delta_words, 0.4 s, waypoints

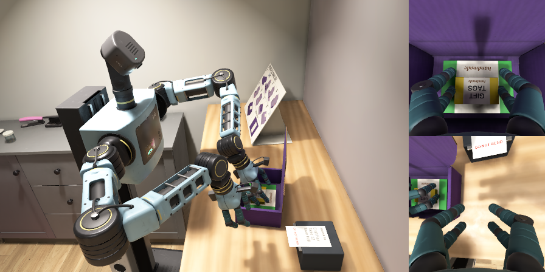R 49 667 653, 34 94 10, -16 17 -97, 40, tips 19 -28 131, 19 28 131, -19 28 131, -19 -28 131. L 143 742 836, 49 87 -12, -24 0 -97, 74, tips 19 46 131, 19 -44 131, -19 -46 131, -19 45 131. Base. Camera 1643, -5 51 86, 100 9 0

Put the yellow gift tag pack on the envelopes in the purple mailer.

R tipaway 0 open 1t500500500i500501499m500501500r500500500 L left 1 up 1 open 23t500511500i500488500m500508502r500493502
